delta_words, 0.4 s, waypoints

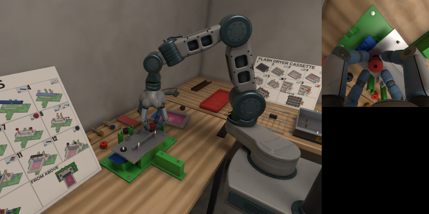R -16 444 737, 0 100 0, -55 0 -84, 41, tips 0 -30 157, 29 0 157, 0 30 157, -30 0 157. Base. Camera 551, 2 44 90, 100 -5 0

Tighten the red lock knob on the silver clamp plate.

R right 0 ccw 55 close 1t500500500i500500500m500500500r500500500 B500500500
